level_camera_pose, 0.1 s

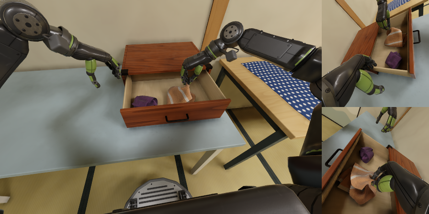R 125 324 432, -5 100 0, -99 -5 11, 0, tips 15 43 124, 21 60 124, 1 52 126, -13 50 122, -27 52 109. L -198 257 358, 0 100 0, -70 0 -71, 66, tips 15 -6 125, 21 -87 126, 4 -87 125, -13 -87 122, -28 -90 109. Base. Head -8 49. Camera 465, 0 76 65, 100 0 0
R531581358495600500401495511000t500500500i500500500m500500500r500500500l500500500 L450564340500600500430500429066t500500500i500500500m500500500r500500500l500500500 B500500500 E500500

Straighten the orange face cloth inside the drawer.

R536587359495600500401495511000t506539476i499482492m504485492
